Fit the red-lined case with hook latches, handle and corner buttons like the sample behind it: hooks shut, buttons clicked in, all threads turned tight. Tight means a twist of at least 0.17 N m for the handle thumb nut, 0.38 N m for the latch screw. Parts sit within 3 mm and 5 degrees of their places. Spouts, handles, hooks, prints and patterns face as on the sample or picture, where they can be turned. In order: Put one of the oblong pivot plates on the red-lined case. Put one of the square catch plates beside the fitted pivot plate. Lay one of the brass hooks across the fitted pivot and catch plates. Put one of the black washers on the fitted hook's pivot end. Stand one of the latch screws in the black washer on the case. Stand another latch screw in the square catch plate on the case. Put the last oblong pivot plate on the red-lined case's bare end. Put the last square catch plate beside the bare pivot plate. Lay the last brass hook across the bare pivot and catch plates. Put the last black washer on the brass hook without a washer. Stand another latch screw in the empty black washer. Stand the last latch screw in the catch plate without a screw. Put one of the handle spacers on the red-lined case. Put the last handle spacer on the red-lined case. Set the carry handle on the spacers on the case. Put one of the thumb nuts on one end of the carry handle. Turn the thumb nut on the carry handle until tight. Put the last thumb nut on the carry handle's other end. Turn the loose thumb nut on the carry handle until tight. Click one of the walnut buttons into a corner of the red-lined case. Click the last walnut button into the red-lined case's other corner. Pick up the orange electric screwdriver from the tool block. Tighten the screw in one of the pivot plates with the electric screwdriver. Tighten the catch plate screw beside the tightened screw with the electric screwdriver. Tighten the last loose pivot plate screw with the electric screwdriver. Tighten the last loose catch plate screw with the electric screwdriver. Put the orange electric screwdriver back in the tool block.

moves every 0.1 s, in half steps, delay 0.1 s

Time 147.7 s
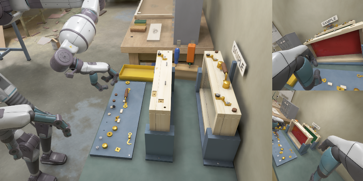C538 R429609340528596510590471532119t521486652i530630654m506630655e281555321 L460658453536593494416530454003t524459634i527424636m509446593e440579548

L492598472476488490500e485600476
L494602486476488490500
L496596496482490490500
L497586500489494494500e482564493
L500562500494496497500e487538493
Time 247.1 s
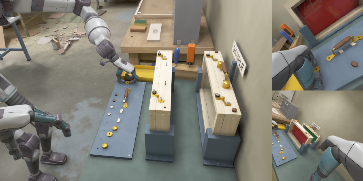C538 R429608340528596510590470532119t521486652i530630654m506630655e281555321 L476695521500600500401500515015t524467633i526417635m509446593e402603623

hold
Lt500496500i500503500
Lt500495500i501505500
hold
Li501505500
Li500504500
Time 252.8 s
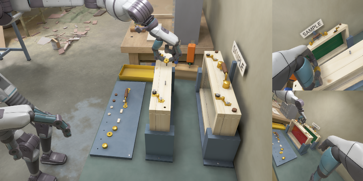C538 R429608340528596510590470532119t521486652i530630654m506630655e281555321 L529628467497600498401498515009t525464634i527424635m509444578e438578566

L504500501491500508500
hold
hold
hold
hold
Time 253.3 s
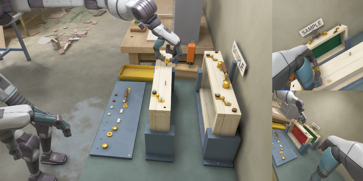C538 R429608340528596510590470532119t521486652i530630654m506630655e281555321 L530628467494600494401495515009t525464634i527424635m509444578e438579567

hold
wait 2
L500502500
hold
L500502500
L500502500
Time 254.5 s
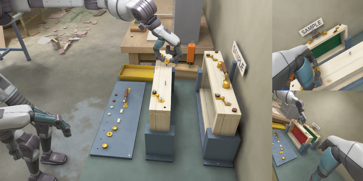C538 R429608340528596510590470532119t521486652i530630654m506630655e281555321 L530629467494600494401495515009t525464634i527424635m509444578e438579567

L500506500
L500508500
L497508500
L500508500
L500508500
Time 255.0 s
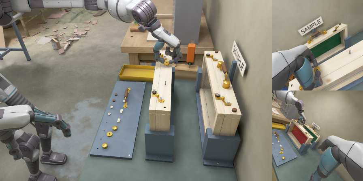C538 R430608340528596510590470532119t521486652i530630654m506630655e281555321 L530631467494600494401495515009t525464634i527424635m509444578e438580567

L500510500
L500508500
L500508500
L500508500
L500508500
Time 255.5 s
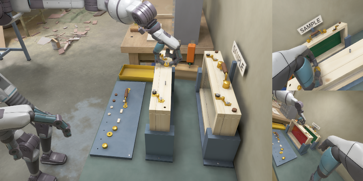C538 R429608340528596510590470532119t521486652i530630654m506630655e281555321 L530633467494600494401495515009t525464634i527424635m509444578e437582567

L500508500
L500500500
hold
hold
hold
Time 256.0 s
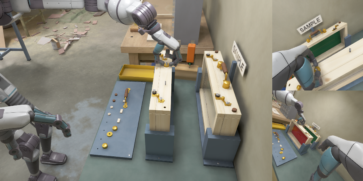C538 R430609340528596510590470532119t521486652i530630654m506630655e281555321 L530633467494600494401495515009t525464634i527424635m509444578e437582567

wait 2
Lt500495498i501504499
Lt500498499i500501499
Lt500501500i500499500
hold
Lt500502500i500499500
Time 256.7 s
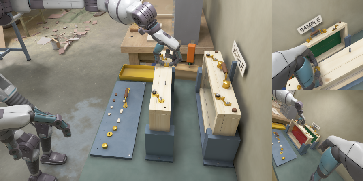C538 R429608340528596510590470532119t521486652i530630654m506630655e281555321 L530633467494600494401495515009t525464634i527424635m509444578e437582567

Lt500503500i499495500m500501505
Li499495500m500500507
Lt500501499m500500507
Lm500500507
Lm500501506
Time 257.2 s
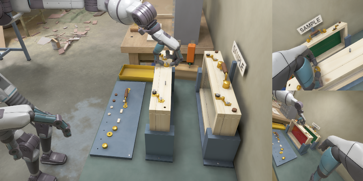C538 R429608340528596510590470532119t521486652i530630654m506630655e281555321 L530633467494600494401495515014t525466633i526419635m509444586e437582567

Lt500499500i500499500m500501506
hold
hold
L500492500t500501500i500498500
L500482500
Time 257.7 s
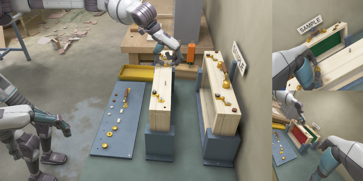C538 R430609340528596510590470532119t521486652i530630654m506630655e281555321 L530633467494600494401495515014t524466633i526417635m509445593e437582567

L500468500
L497458500
L477452497
L453454495
L424466494501500499500e494482534
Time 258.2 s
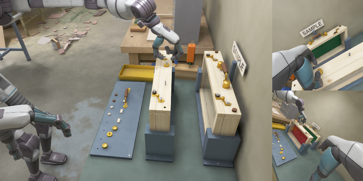C538 R430609340528596510590470532119t521486652i530630654m506630655e281555321 L527623466494600494401495515015t524467633i526416635m509445593e437578569

L405478492e491486540
L395488491e491494537
L393494491501500501500e491498531
L394496489503500500500e493498524
L394494489e494498520
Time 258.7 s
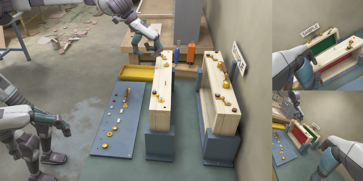C538 R429608340528595510590470532119t521486652i530630654m506630655e281555321 L501619464496600495401497515015t524467633i526416635m509445593e435576579

L393498488e497500511
L394502486501500501500e499500504
L398514476503500500500e503506489
L407530465e507516473
L425552450504502501500e510526456
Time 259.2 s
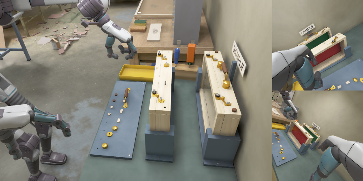C538 R429608340528595510590470532119t521486652i530630654m506630655e281555321 L473620459498600496401498515015t524467633i526416635m509445593e435578579

L447566440e512534444
L465578436503500500500e510540436
L478584435e509544435
L488582433e505542434
L489584435501500499500e502546434
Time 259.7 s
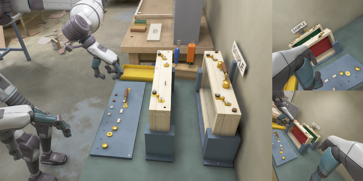C538 R430609340528596510590471532119t521486652i530630654m506630655e281555321 L462639443498600498401498515015t524467633i526416635m509445593e437588562

L488584436e499546434
L488586436500500497500e496548436
L489588441e492548441
L491590448500500497500e488548445
L495596463e485550459
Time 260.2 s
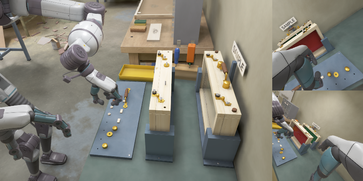C538 R429608340528596510590470532119t521486652i530630654m506630655e281555321 L459662427498600499401499515015t524467633i526416635m509445593e436601545

L496600479500500497500e483552474
L499598493e483550486
L500586497e485542493
L501562501
L500540500
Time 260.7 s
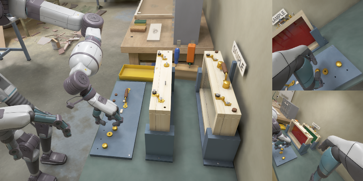C538 R430608340528596510590470532119t521486652i530630654m506630655e281555321 L459687422499600500401499515015t524467633i526416635m509445593e432612540

L500520500
hold
hold
hold
L497504491
L496508482
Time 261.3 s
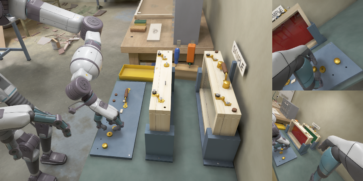C538 R429608340528596510590470532119t521486652i530630654m506630655e281555321 L459691422500600500401500515015t524467633i526416635m509445593e431614539

L496514479
L497518483
L497520491
L500516497
Le501496499
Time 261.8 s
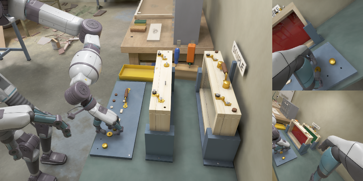C538 R429609340528596510590470532119t521486652i530630654m506630655e281555321 L458695418500600500401500515015t524467633i526416635m509445593e430617535

L500502500
hold
hold
Lt500499500i500501500
Lt500495500i500505500
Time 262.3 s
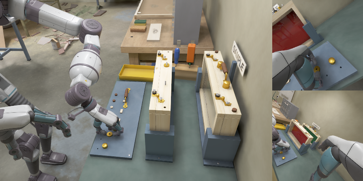C538 R429609340528596510590470532119t521486652i530630654m506630655e281555321 L458696418500600500401500515015t524466633i526417635m509445593e430616535

hold
Li500505500
Li501505500
Lt500503500i500501500
Lt500501499i500502499m500500498
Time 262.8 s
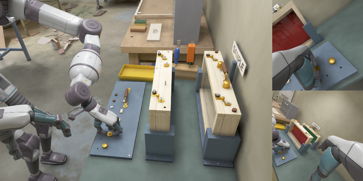C538 R429608340528596510590470532119t521486652i530630654m506630655e281555321 L458695418500600500401500515010t524464633i526422635m509445593e430616535

Lt500497498i500503498m500501496
Lt500495498i501505498
Lm500500496
Lt501495499m500500496
Li501505499m500500496
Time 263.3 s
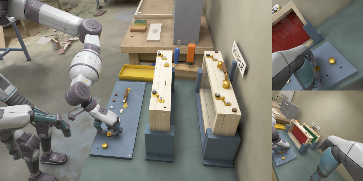C538 R429608340528596510590470532119t521486652i530630654m506630655e281555321 L458695418500600500401500515008t524464633i527423635m509446586e430616535

Lt501494498m500500496
L500500500m500500496
L500496500
L500490500m500500496
L500480500
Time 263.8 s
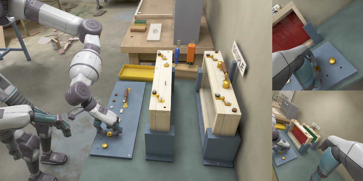C538 R430609340528596510590470532119t521486652i530630654m506630655e281555321 L458694418500600500401500515008t524463633i527423635m509446580e430616535

L500470500
L500448500t501494498i501506498m500498499
L501426501e517460506
L503406503e521448507
L501396507e520446511
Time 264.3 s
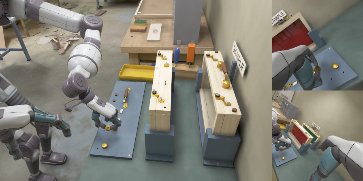C538 R430608340528595510590470532119t521486652i530630654m506630655e281555321 L458678418500600499401500515009t524463633i527424636m509444579e433608537

L503394514e518446519
L505392520e518444521
L504396524e515446524
L504396527e514446526
L505394528e512444527
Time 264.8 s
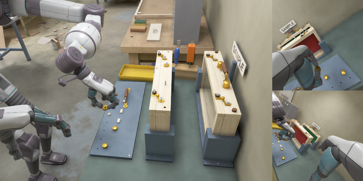C538 R430609340528595510590470532119t521486652i530630654m506630655e281555321 L459647424500600499401500515009t524463633i527424636m509444579e438593543

L507398530e511444526
L512396527e508444523
L521400524e507446521
L546412522e505450520
L571432518e504460513
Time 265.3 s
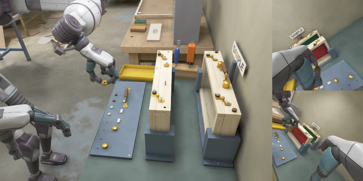C538 R429608340528595510590470532119t521486652i530630654m506630655e281555321 L466621431500600499401500515009t524463633i527424636m509444579e440579550

L592458508e503472503
L603484502e501486496
L608500495e502496487
L609506494e502498479
L608510492e502500473
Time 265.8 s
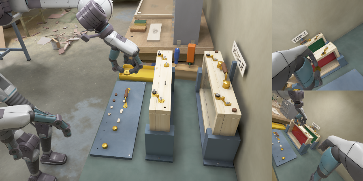C538 R430609340528596510590470532119t521486652i530630654m506630655e281555321 L491618432499600500401499515009t524463633i527424636m509444579e441575548

L608510492500500497500e500500469
L606514494e499504462
L605516492e498502460
L589524494
L568530495
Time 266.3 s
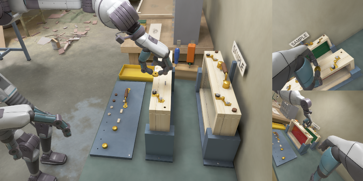C538 R429609340528596510590471532119t521486652i530630654m506630655e281555321 L518622430499600501401498515009t524463633i527424636m509444579e440575537

L541526496
L518522499
L503518500
L499512499
hold
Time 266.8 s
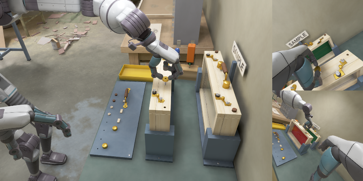C538 R429608340528596510590470532119t521486652i530630654m506630655e281555321 L524627430500600500401500515009t524463633i527424636m509444579e440578534

hold
hold
hold
L500500503496500499500
L500502503492500497500
L501502504492500497500
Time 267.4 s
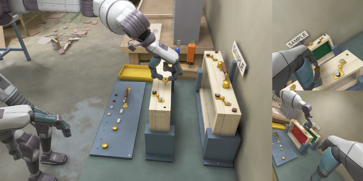C538 R429609340528595510590470532119t521486652i530630654m506630655e281555321 L524627430501600498401501515009t524463633i527424636m509444579e440579536

L501500504492502497500
L499500501
hold
Lt502494498i500506497
hold
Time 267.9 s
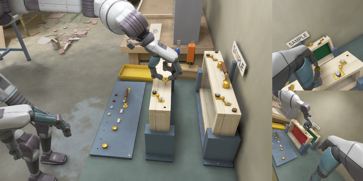C538 R430608340528596510590470532119t521486652i530630654m506630655e281555321 L524627430503600494401504516009t524463633i527424636m509444579e440581539

hold
hold
Lt500496498i500503498
Lt500497499m500501502
L500500500m500501503
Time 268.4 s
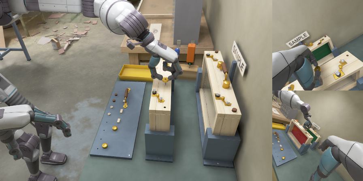C538 R430608340528596510590470532119t521486652i530630654m506630655e281555321 L524627430502600494401503516009t525463634i526424635m509444579e440581539

L500502500m500501504
hold
L500502500
L500502500
L500504500
